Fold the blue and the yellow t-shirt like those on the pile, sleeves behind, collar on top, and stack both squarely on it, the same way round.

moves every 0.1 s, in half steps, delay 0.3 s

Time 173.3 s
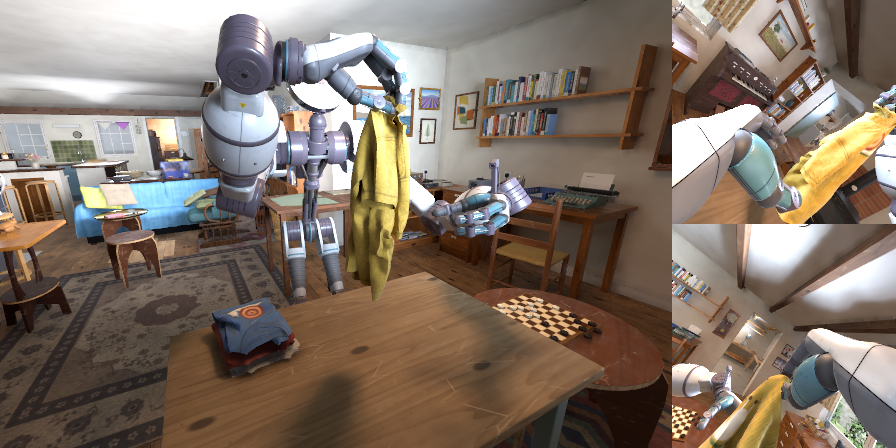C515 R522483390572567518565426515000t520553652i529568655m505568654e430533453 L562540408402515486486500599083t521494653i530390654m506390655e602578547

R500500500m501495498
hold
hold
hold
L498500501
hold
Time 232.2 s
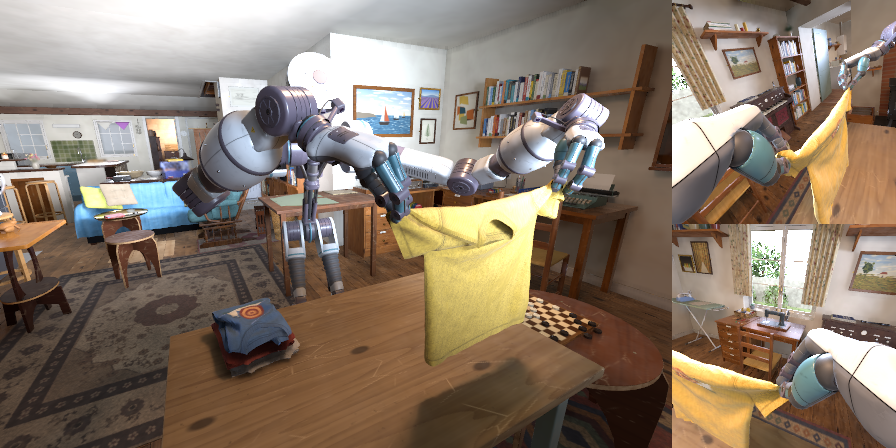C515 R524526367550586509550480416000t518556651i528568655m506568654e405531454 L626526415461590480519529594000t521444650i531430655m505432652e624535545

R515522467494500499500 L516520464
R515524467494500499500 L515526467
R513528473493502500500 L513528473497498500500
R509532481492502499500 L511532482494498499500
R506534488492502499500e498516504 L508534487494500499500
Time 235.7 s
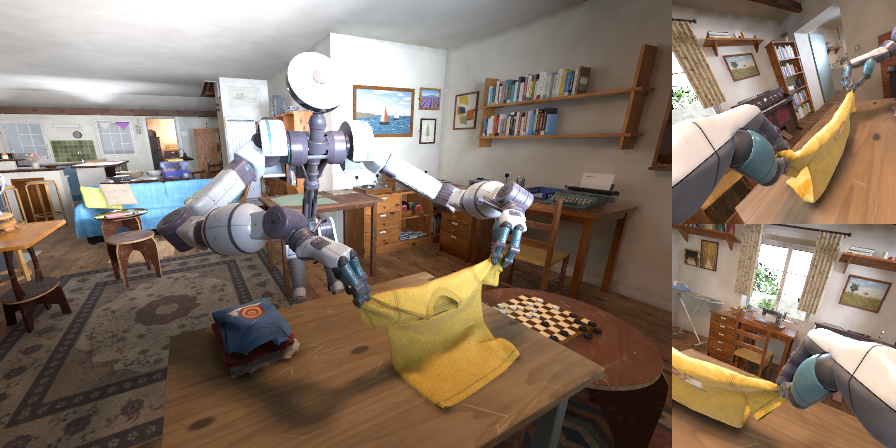C515 R509583398549586485546460421000t518556651i528568655m506568654e370568481 L611583447466588467518540590000t521444650i531430655m505432652e626568597

R485532531 L485532531499500498500
R486532532497502502500 L487532529
R487532529 L487532529499500498500
R487532529 L485534531499498498500
R487530527498500501500 L487530527
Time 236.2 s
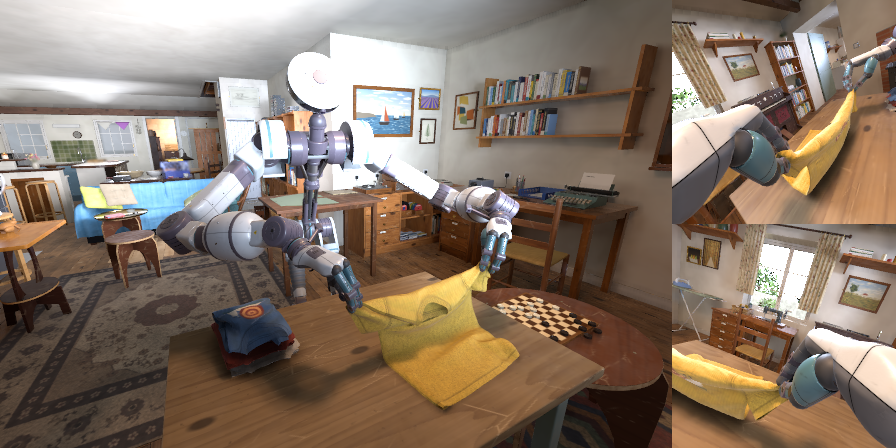C515 R505592406548586483546459421000t518556651i528568655m506568654e365572488 L608591454467588466518541589000t521444650i531430655m505432652e626569607

R493518517 L492518516
L497506507
L500502500500502500500
R500502500
L500500500500500500500
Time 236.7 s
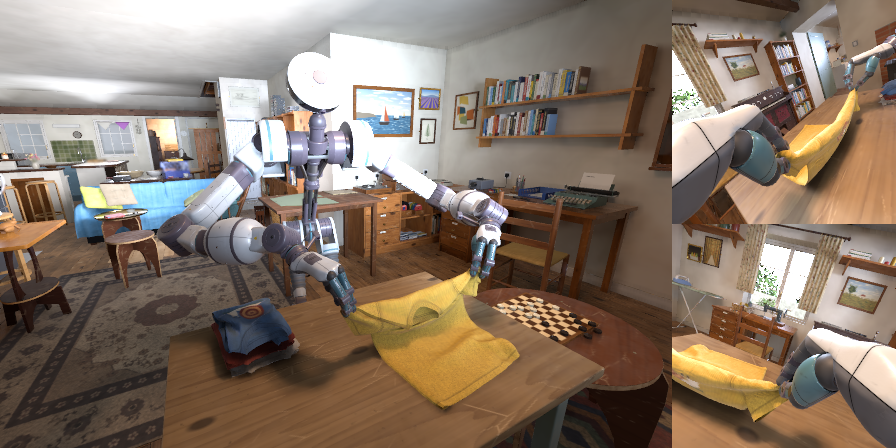C515 R503597412547586482546458422000t518556651i528568655m506568654e362576493 L605597460468588465517542589000t521444650i531430655m505432652e625570614

hold
hold
hold
hold
hold
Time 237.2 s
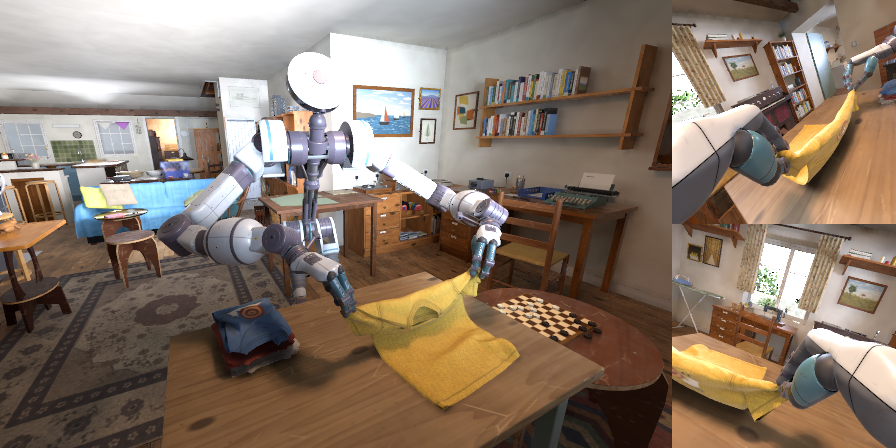C515 R503597412547586482546458422000t518556651i528568655m506568654e362576493 L605597460468588465518542589000t521444650i531430655m505432652e625570614

hold
hold
hold
hold
hold
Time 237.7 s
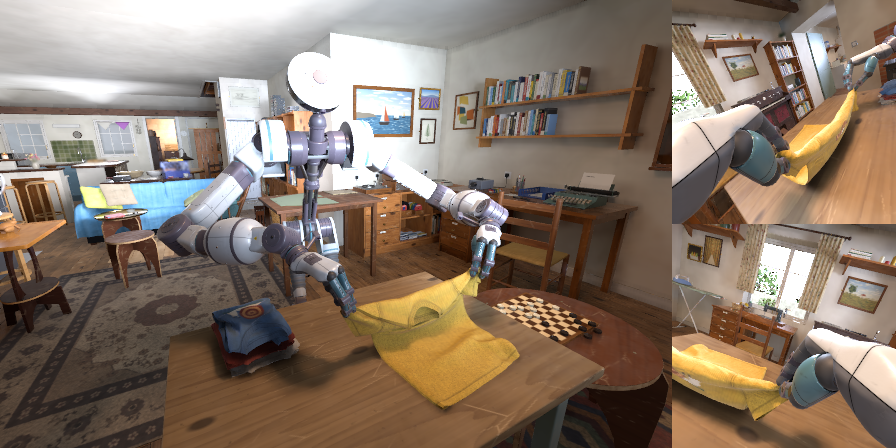C515 R503598412547586482546458422000t518556651i528568655m506568654e362576493 L605598460468588465518542589000t521444650i531430655m505432652e625570614

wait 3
R494512512498500501500 L494512512499500498500
R489524525 L488524524
R486530532498502501500 L483528532499498498500
R488526531496502501500e484512526 L485526531
R487528529e484510526 L485528531499500498500
R487530529498500501500 L487530529499500498500
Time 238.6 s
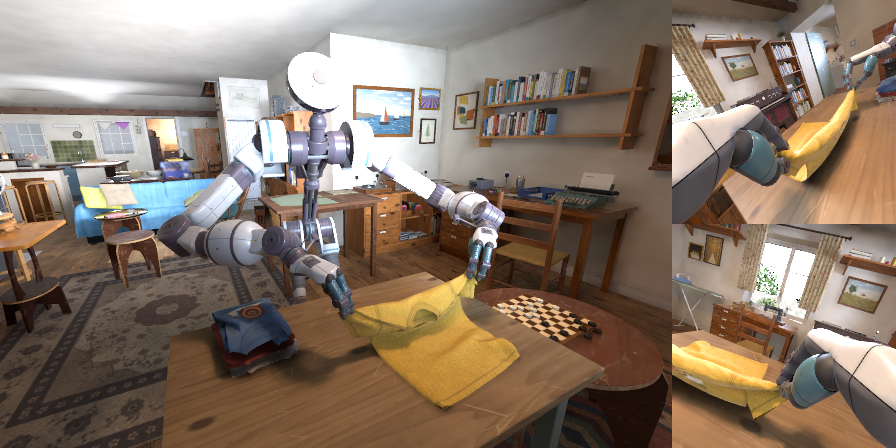C515 R501601415547586481546458422000t518556651i528568655m506568654e360577495 L603601463469588464518542589000t521444650i531430655m505432652e624570617

R487532529498500501500 L487530529499498498500
R485530531497502502500 L485530531499498498500
R485526533 L486528532498500497500
R486524535498502501500 L483526535
R484526536497500502500 L481524536499498498500
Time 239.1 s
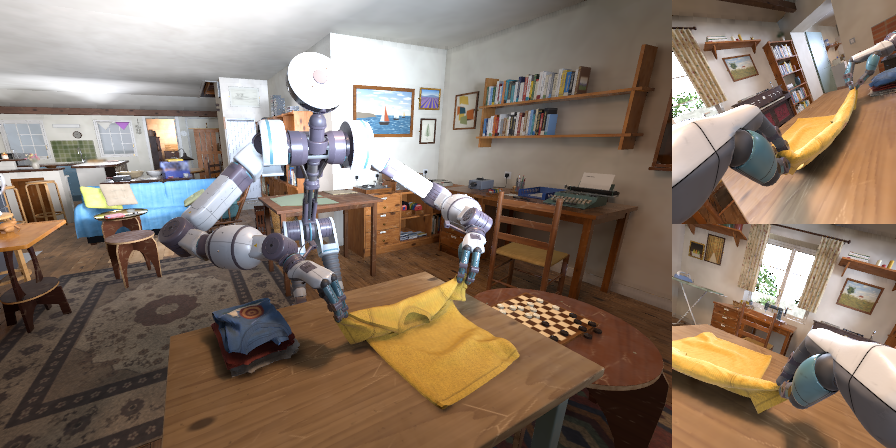C515 R497610423545586478545456422000t518556651i528568655m506568654e356582505 L599609472471588463517543588000t521444650i531430655m505432652e622570627

R484526536497500502500 L484526536499498498500
R484526536497502502500 L483526537496500498500
R484526536 L481526536
R484524539497502502500e483508535 L480522537498498497500e496488535
R481520539495502504500 L481520539e497482537
